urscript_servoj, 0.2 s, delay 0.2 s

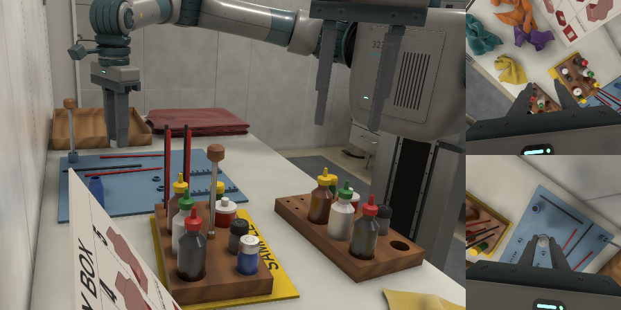R joints 103 42 -106 82 -79 84 -147, 687 -319 142, -2 0 -100, 9 -100 0, 32. L joints 124 36 -110 97 -64 88 -84, 601 201 309, 1 0 -100, 64 -77 1, 57. Torso joints 655. Base. Camera 1044 499 429, -61 -72 -34, -77 63 7
servoj([1.7922, 0.7316, -1.8576, 1.4366, -1.3798, 1.4661, -2.5632]) # right
rq_move(192) # right
servoj([2.1585, 0.6249, -1.9122, 1.6881, -1.1111, 1.5364, -1.4690]) # left
rq_move(141) # left
set_torso([0.655])
set_base([0.000, 0.000, 0.0000])

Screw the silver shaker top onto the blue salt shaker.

servoj([1.7517, 0.5025, -1.8335, 1.0607, -1.3465, 1.4934, -2.7817]) # right
rq_move(252) # right
servoj([2.1596, 0.6256, -1.9115, 1.6901, -1.1100, 1.5363, -1.4677]) # left
set_base([0.000, 0.000, -0.0004])
